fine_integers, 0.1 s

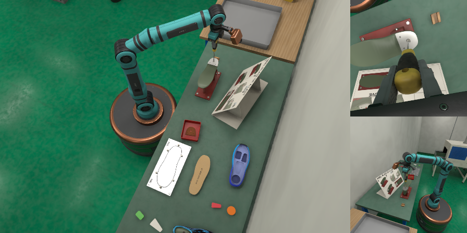R 538 255 327, 1 0 -100, 20 98 0, 31. Base. Camera 750 -811 1588, -21 38 -90, 95 31 -9
53797,25463,32668,3108,31130,-46,3118,0,0,0

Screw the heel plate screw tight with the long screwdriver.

53817,25529,32640,-5595,30789,3,2155,1,3,0
